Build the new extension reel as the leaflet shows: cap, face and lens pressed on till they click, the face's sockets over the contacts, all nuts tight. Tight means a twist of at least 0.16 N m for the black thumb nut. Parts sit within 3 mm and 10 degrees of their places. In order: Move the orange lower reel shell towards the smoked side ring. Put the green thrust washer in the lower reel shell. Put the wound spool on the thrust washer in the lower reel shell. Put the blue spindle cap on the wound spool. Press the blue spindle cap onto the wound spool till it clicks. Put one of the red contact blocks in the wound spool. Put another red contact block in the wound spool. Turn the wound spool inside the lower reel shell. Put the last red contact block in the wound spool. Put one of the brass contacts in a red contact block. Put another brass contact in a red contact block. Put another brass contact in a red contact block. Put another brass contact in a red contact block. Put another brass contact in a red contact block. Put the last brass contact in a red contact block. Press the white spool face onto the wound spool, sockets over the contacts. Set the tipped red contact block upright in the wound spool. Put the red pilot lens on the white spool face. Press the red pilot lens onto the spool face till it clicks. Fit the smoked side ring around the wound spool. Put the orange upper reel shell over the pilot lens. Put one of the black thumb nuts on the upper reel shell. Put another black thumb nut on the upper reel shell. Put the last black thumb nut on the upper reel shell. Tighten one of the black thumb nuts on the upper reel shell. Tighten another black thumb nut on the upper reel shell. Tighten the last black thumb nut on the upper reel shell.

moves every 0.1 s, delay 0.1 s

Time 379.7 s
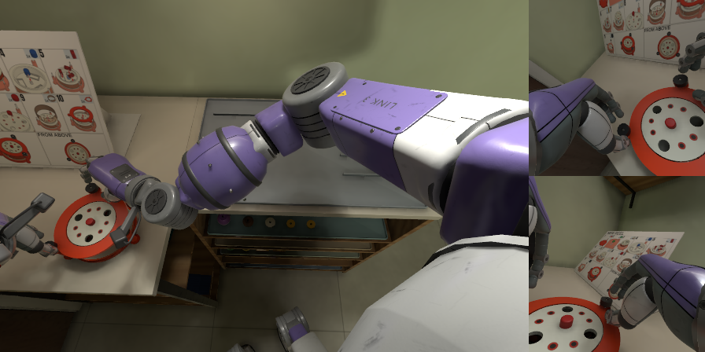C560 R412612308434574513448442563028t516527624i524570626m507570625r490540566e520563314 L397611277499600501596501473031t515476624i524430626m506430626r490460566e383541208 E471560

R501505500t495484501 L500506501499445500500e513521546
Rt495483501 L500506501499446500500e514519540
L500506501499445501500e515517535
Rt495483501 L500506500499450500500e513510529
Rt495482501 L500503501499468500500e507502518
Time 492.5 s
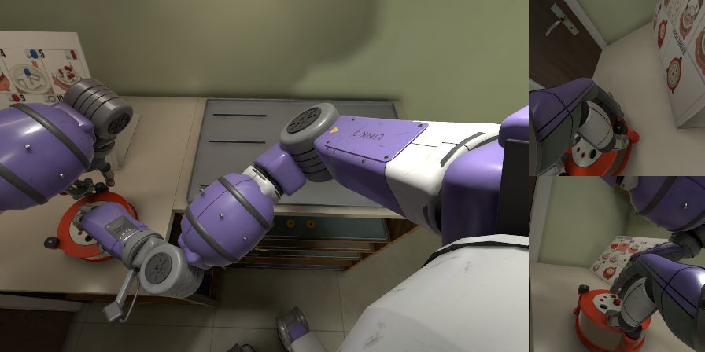C560 R418613282434574513448442563029t516527622i524570626m507570625r490540566e519574306 L409615309498600499591502540028t515475625i524432626m506431625r490460566e407556251 E471560

Lt500495500m500505500
Lt500498500i500502500
Lt500495499i499503499m500503499r500500499
Rt494478502 Lt500490497i499505498m500504498r500500497
Lt501488497i499507498m500505498
Lt501489497r500500497
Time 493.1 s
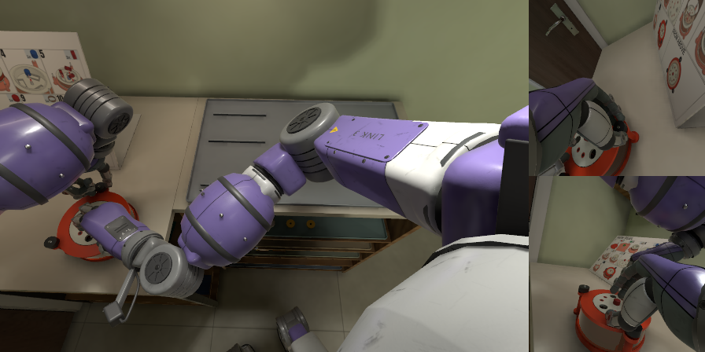C560 R418613282434574513448442563028t516527623i524570626m507570625r490540566e519574306 L409615309498600499591502540016t515469624i524439625m507437625r490460564e407556251 E471560

L499500500500504500500t501489497m499505498r500500497
Rt493477502 L499500501500522500500t501488496i499507498m499506498r500500497e486492489
L499500501500542500500r500500497
L499500500500555499500r500499497
Rt493476501 L499500499500557499500t501486496r500499497e467482463
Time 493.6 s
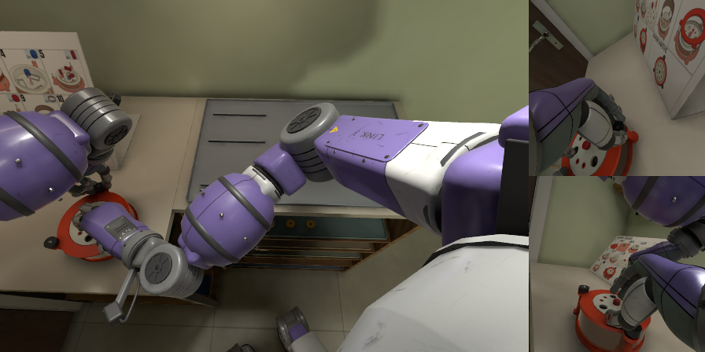C560 R418613282434574513448442563028t516527623i524570626m507570625r490540566e519573306 L409615310498600499600502503014t516468624i524440625m506438625r490460560e399553244 E471560

L499500500500558499500
Rt493475501 L499500500500558499500t500486496r500499498
L498500500500557499500e477480459
L498500499500558499500t500488496r500499499
Rt493474501 L498501499500555499500t499489497i499505499m500504499r500499499e486477473
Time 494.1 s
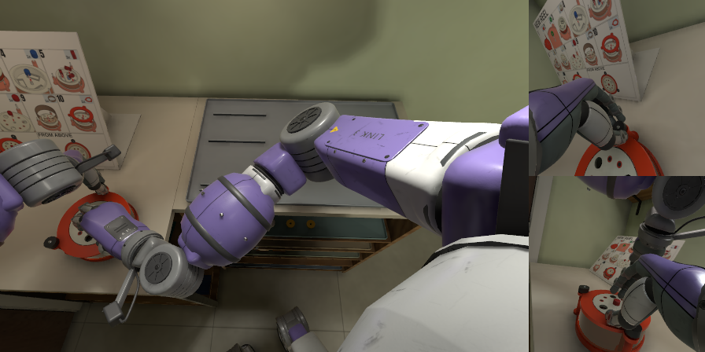C560 R418613283434574513448442563028t516527624i524570626m507570625r490540566e519573306 L410615309499600500556501417014t516468624i524440625m506438625r490458556e386543225 E471560

L499501500500554499500t499490497e490472486
L498500500501544499500
L498500501501531498500t499492498i499505498m501504498e498475505
Rt493473500 L498501501500524499500t499493498i499504498
L497500501500522500500t499494499m500503499r500500501
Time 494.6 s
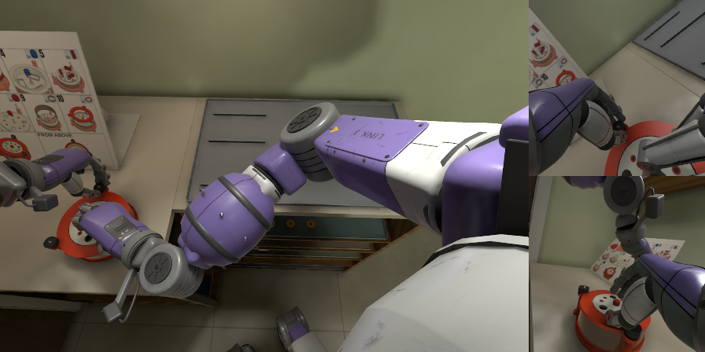C560 R418613282434574513448442563029t516526624i524570626m507570625r490540566e519573306 L409615309500600501483501402015t515468624i524440625m506437625r490457555e384530224 E471560

L497500501500522500500t499492498i499504499e501503503
L498500502500525500500t500489497i499506499m500505499e501523496
Rt493473500 L498500501500529499500t499489497e503533497
L498500501500532499500t499491497i499505498m500503498e507533502
Rt493472500 L498501501500536499500t498494498i499503499m500502499
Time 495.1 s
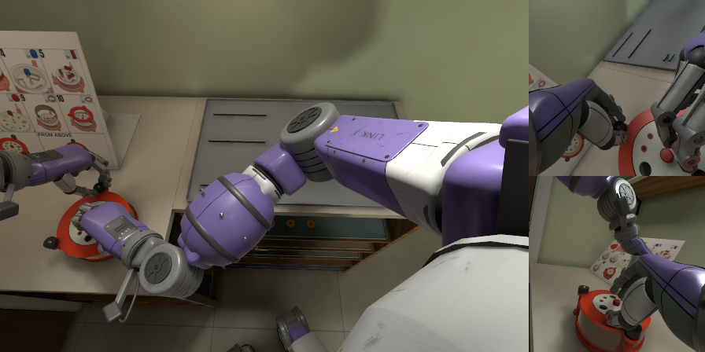C560 R418613282434574513448442563029t516526623i524570626m507570625r490540566e519573306 L409615309501600501442501419015t516468624i524440626m506438625r490457556e385539224 E471560

L498501502500545500500t498496499i499502499m500501499r500500501
L498501502500553500500t498495499i499503499m500502500r500501502
L499500502500557499500t498492498i499506498m500504499r500500501
Rt493473501 L499500502499549499500t498491497r500500499
L500500502499529500500t498492498
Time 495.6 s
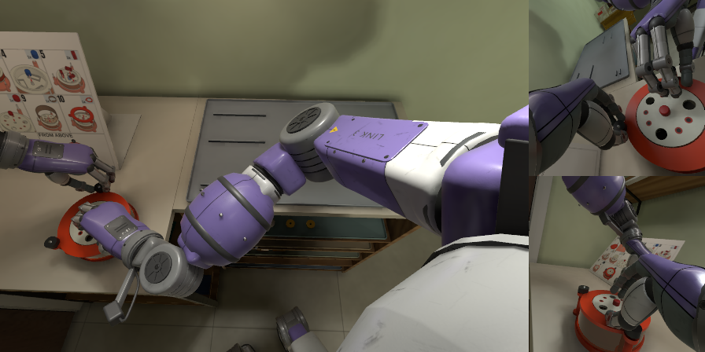C560 R418613283434574514449442563029t516526623i524570626m507570625r490540566e519574306 L409616309502600501401502490015t516468624i524439626m506437625r490457558e397547245 E471560

Lt498493498i499505499
hold
Lt498494498
L499500501499502500500t499496499i499503499m500502499
L499500501499507500500t500499500i500501500m500501500
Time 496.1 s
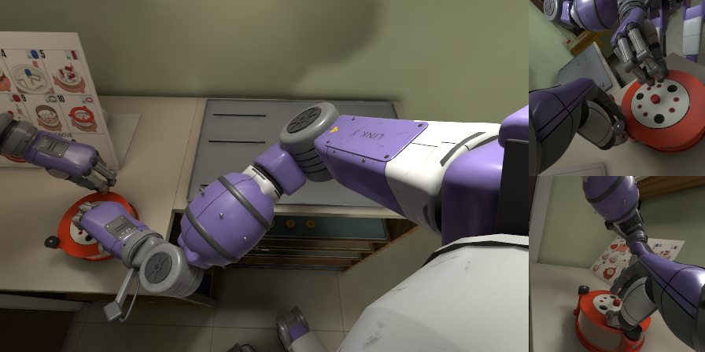C560 R418613283434574514448442563029t515526624i524570626m507570625r490540566e519573306 L409616310502600500400502506015t516468624i524439626m506437625r490457556e399547248 E471560

L499500501500501500500t500501500i500499500m500499500e500496502
L499499500500478501500t500501500i500499500m500498500e480495476
L498499499499454501500t499502500i500498500m500497500
L498499498500442500500t499502500i500498500m500497500
L499500499500443500500t499504500i499494499m500496500r500501503e473490447
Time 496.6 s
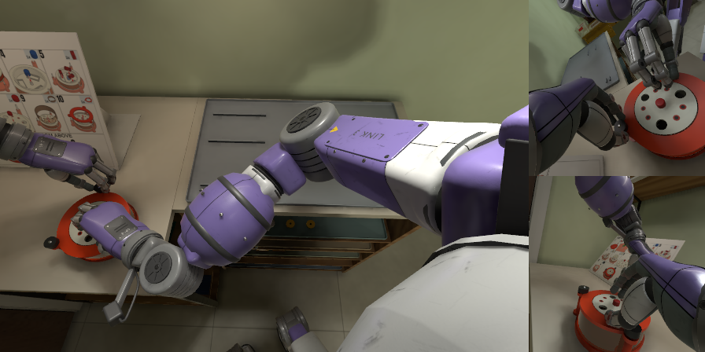C560 R418613283434574513448442563029t516526624i524570626m507570625r490540566e519573306 L409615310501600500404501471021t516471624i525436626m507435625r490457556e390545234 E471560

Rt493472500 L500500500500450500500r500501505e481482462
L501500501501458499500i499497499r500502506e487472480
L500500501501462499500t499501500r500501505e491465491
L500500499501470500500i500501500r500501504
L500499500501475500500r500500503
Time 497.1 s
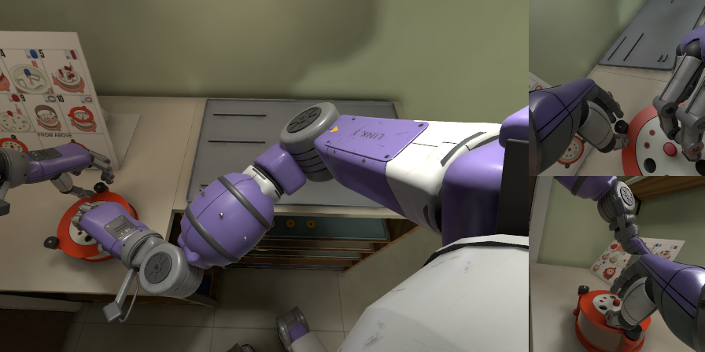C560 R418613282434574513448442563029t516526624i524570626m507570625r490540566e519573306 L409615309500600500454501411028t515474624i524431625m507431625r490460564e384531225 E471560

L501500500500478499500
L501501500500478499500
L501501500500477500500
L500501501500469500500
L498500501500460500500e503523498
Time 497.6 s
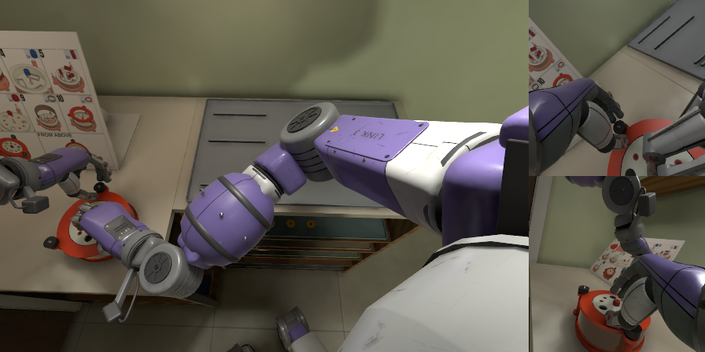C560 R418613282434574513448442563029t516526624i524570626m507570625r490540566e519573306 L410615309500600501493501400028t515474625i524432625m507431625r490460566e384533222 E471560

L498500502500452501500
L499499502501446501500
Rt493472499 L500501501500443501500e516521533
L500500501500442501500
L500500502499440501500e526517546
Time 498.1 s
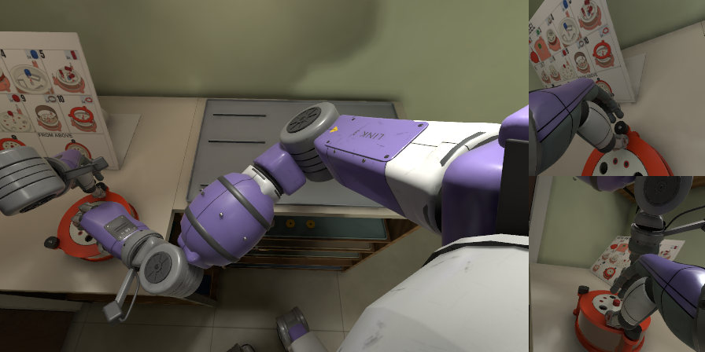C560 R418613283434574514448442563030t516525623i524570626m507570625r490540566e519573306 L409615309500600501573501432028t515474625i524432625m507431625r490460566e389544233 E471560

L501502501499441501500
Rt493474501 L501502501499441501500e533518541
Rt493475501 L501503500499441501500
Rt494476501 L501502500498451500500
L501503499498473500500
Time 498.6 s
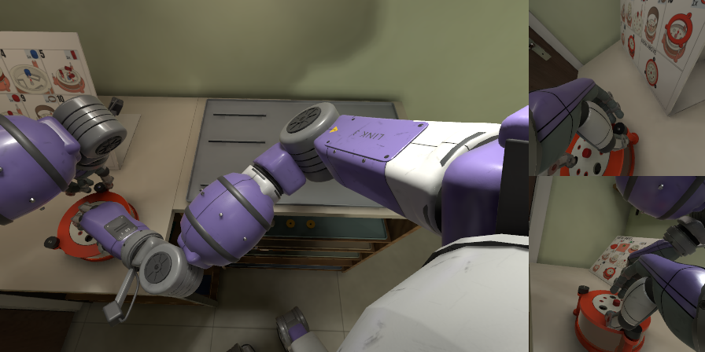C560 R418613283434574514448442563030t516525623i524570626m507570625r490540566e519574306 L409615310498600500596502527028t515474625i524432625m507431625r490460566e405553251 E471560

hold
hold
L500500500500500500500
L500500501
Rt493475501
Lt500495500i500505500m500505500
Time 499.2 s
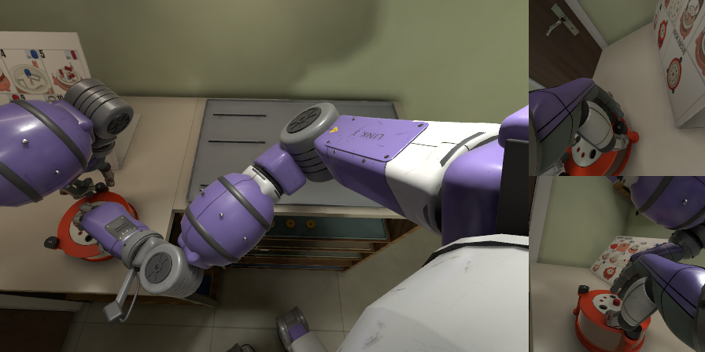C560 R418613283434574513448442563029t516526623i524570626m507570625r490540566e519573306 L409615310498600499591502541028t515474625i524432625m507431625r490460566e406553253 E471560

hold
Lt500495500i500505500m500506500
Lt500495500i500505500m500506500
Lt500501500i500505500m500506500
Lt500495498i499502499m500503498
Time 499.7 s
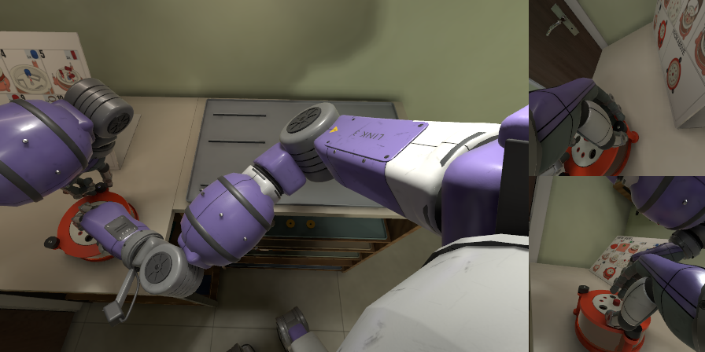C560 R418613283434574513448442563029t516526623i524570626m507570625r490540566e519573306 L409615310498600499591502541017t515471625i524439626m507439626r490460566e406553253 E471560

Lt502480493i498507497m499508495r500500498
Rt493474501 Lt504467487i498513495m499514493r500500497
Lt505464484i497517494m499517492r500500497
Li497517493r500500497
L499501500500510500500r500500497e493495496
L499501500500532500500i497517493m499517491r500500497
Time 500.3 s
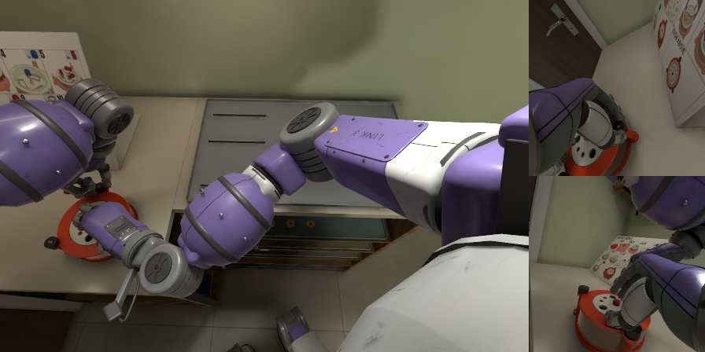C560 R418613283434574513448442563029t516526623i524570626m507570625r490540566e519574306 L409615310498600499592502540013t515467624i524439625m506439625r490459562e405553252 E471560

L498501500500549499500r500500497
Rt492474500 L498501500500556499500e468483466
L498501500500557499500t503466484m499516492r500499498
Rt492473501 L499501501500558500500e472480460
L499501501500559500500
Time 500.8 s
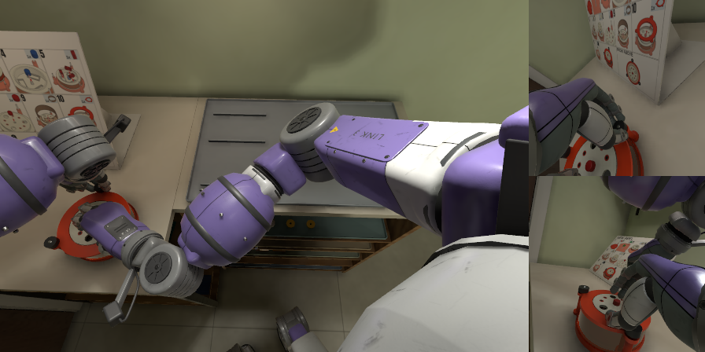C560 R418613283434574513448442563029t515526623i524570626m507570625r490540566e519573306 L409615309499600500589501455013t517467624i524440625m507440625r490459558e391545235 E471560

Rt492474501 L499501500500559499500t502466484r500499499e479480461
Rt493474500 L498501500500556499500
Rt493474500 L499501500500554499500e489477479
L499501500500548499500
L499501501501537498500
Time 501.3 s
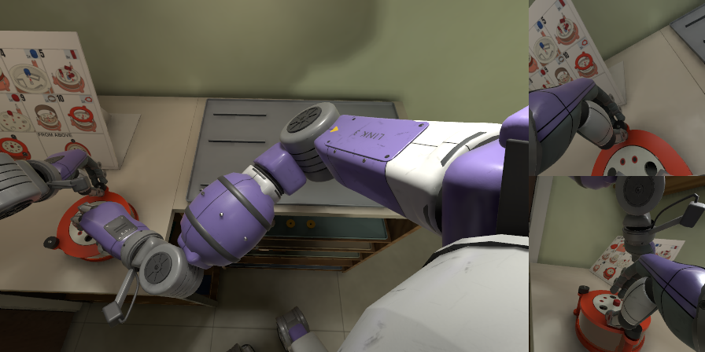C560 R418613282434574513448442563029t515526624i524570626m507570625r490540566e519573306 L409615309499600500511500401012t517467624i524439625m507439625r490458557e384533223 E471560

Rt493474500 L499501501501526498500
L499501501500521499500t501467484r500499499
L499501501500520500500
L499501501500519501500e501503503
L499501501500520501500
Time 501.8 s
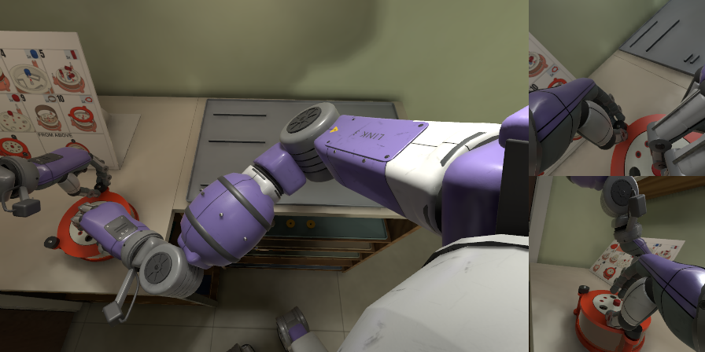C560 R418613282434574513448442563029t516526623i524570626m507570625r490540566e519573306 L409615309501600501467501405012t517467624i524439625m507440625r490457556e384526227 E471560

L499501501500527500500e501535492
Rt493473501 L498501501500533499500t499467484e505541498
L498501501500535499500
L499501501500532499500
L500500501500525500500
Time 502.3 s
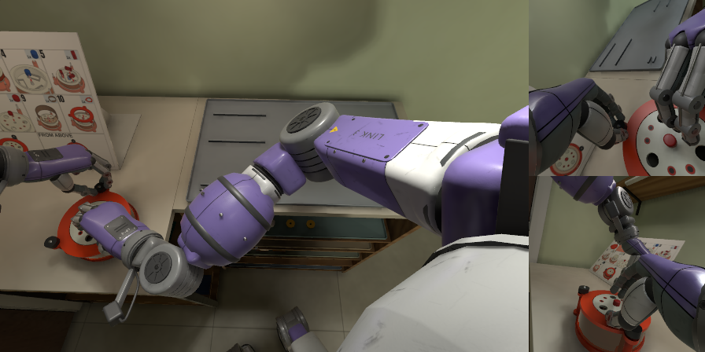C560 R418613283434574514448442563029t515526624i524570626m507570625r490540566e519573306 L409616309501600501426501433012t518467624i524439625m507440625r490457556e387541228 E471560

L500500501500522500500
L499500501500520500500
L499500501500520500500
L499500500500520500500t497468485m499515493
L499500500499520500500
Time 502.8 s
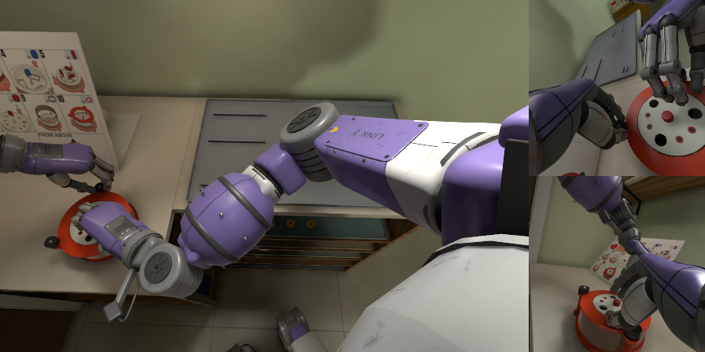C560 R418613283434574514448442563029t515526624i524570626m507570625r490540566e519573306 L409616309502600501406502465012t518466624i524439625m507440625r490457556e391544237 E471560

L499500500499520500500
L499501501499520500500
L499501501500519500500
L499500500500514500500
Rt493473500 L500500500500510501500
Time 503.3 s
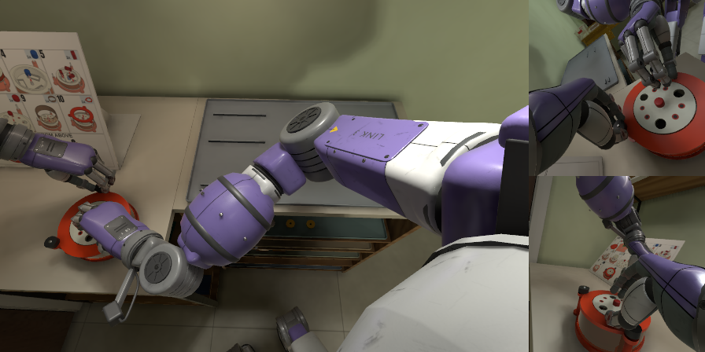C560 R418613283434574513448442563029t516526624i524570626m507570625r490540566e519573306 L409616310503600500400503498012t517466624i524438625m506440625r490457556e397546246 E471560

L499501500500507501500t496468485
L499501500500506500500
L499501500499506500500
L499500500499506500500
hold
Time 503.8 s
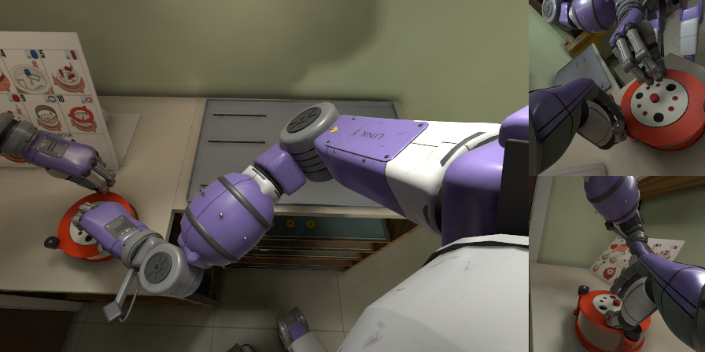C560 R418613283434574513448442563029t516526624i524570626m507570625r490540566e519573306 L409616309502600499401502510012t516466624i524439625m506439625r490457556e400546250 E471560

hold
Lt497474489i498514495m499513494
Lt498490497i499506498m500505498
Lt500501500i500499500m500499500
Lt500501500
Lt500501500i500499500m500498500
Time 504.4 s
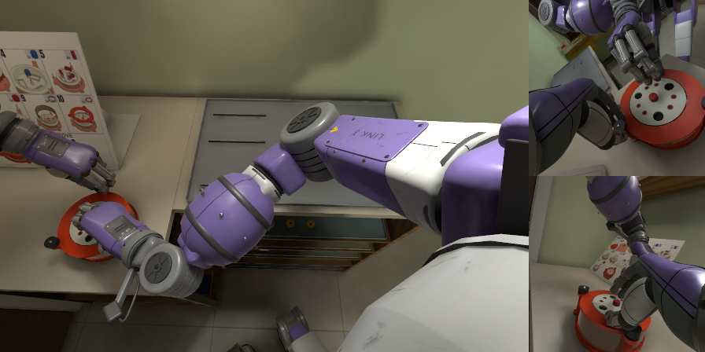C560 R418613283434574513448442563029t516526624i524570626m507570625r490540566e519573306 L409615309502600499401502512016t516468624i524436625m506438625r490457556e400546250 E471560

Lt500502500i499498500m500498500
Lt500505500i499495500m501495500r500501501
Lt499506500i499494500m501494500r500502505
L500501501t499504500i500496500m500495500r500503506
Li501500500m500498500r500502506
L500501501500498500500r500501505
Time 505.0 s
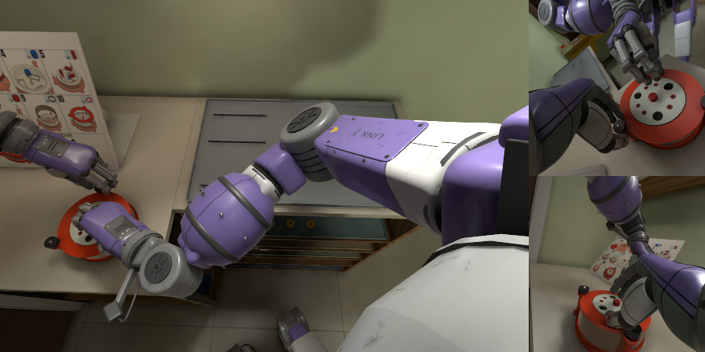C560 R418613283434574513448442563029t516526624i524570626m507570625r490540566e519573306 L409616309502600499401502512029t515474624i523430625m507431625r490460561e401546250 E471560

L499500500500479500500i500501500m500501500r500500504e481496477
Rt492472500 L499499500500457501500
L498498498500444500500
L500498499501442500500e471489445
L500500500501449500500
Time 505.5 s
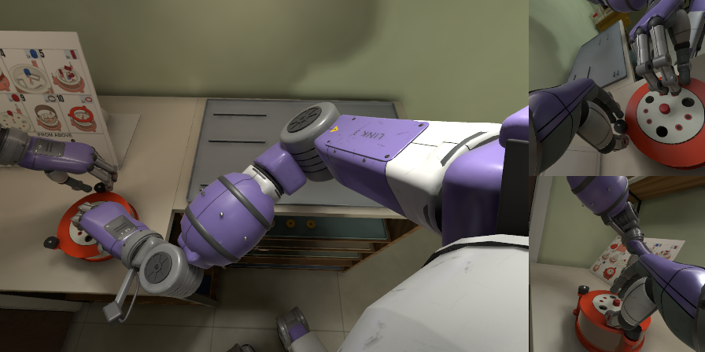C560 R418613283434574513448442563029t515526624i524570626m507570625r490540566e520573306 L409615309501600499410500456028t515475624i524431625m507432625r490460566e388543231 E471560

L501500500501458499500e487480474
L500500500501465499500
L500499500501467500500
L501501499501471500500
L501500500501473499500e497497493
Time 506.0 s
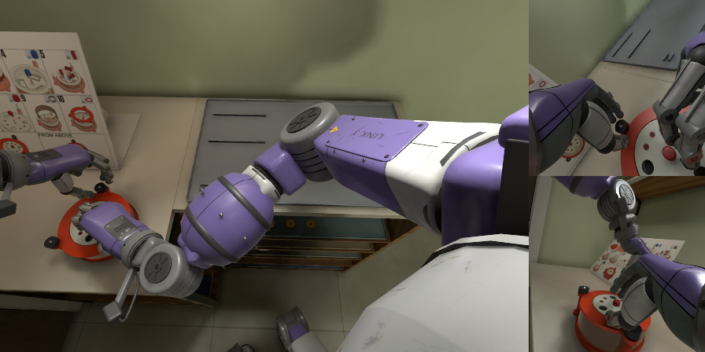C560 R418613283434574513448442563030t515525624i524570626m507570625r490540566e519573306 L409615309500600500459500409028t515475624i524431625m506432625r490460566e384533223 E471560

L501501500500474499500e499514489
L500501500500472500500e501525487
L499501501500464501500e505534490
L499503501500453501500
L499501502501460500500
